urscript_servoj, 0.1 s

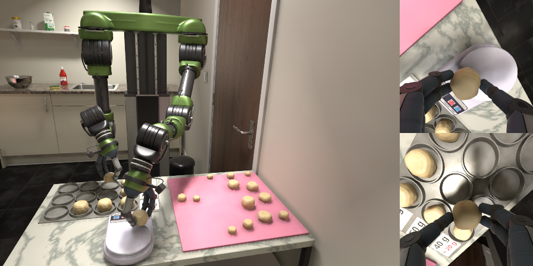R joints -1 -8 130 26 -90 144, 428 -165 77, 0 0 -100, -71 -71 0, 39, tips 0 -28 145, 12 28 147, -12 28 147. L joints -21 43 58 14 -64 159, 720 -52 88, -2 0 -100, 76 -65 -1, 39, tips 0 28 145, 12 -28 147, -12 -28 146. Torso joints 638. Base. Camera 1361 -34 563, -92 22 -32, 22 97 4
servoj([-0.0231, -0.1445, 2.2714, 0.4585, -1.5753, 2.5099]) # right
rq_move(175) # right
set_thumb([0.000, -0.028, 0.145]) # right
set_index([0.012, 0.028, 0.147]) # right
set_middle([-0.012, 0.028, 0.147]) # right
servoj([-0.3683, 0.7585, 1.0116, 0.2392, -1.1227, 2.7784]) # left
rq_move(177) # left
set_thumb([0.000, 0.028, 0.145]) # left
set_index([0.012, -0.028, 0.147]) # left
set_middle([-0.012, -0.028, 0.146]) # left
set_torso([0.638])
set_base([0.000, 0.000, 0.0000])

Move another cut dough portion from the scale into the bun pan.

servoj([0.0066, -0.2695, 2.3064, 0.4737, -1.5120, 2.4481]) # right
rq_move(181) # right
set_thumb([0.000, -0.027, 0.145]) # right
set_index([0.012, 0.027, 0.147]) # right
set_middle([-0.012, 0.027, 0.147]) # right
servoj([-0.3917, 0.8988, 0.7311, 0.2429, -0.9716, 2.7642]) # left
rq_move(183) # left
set_thumb([0.000, 0.026, 0.145]) # left
set_index([0.012, -0.027, 0.147]) # left
set_middle([-0.012, -0.027, 0.146]) # left
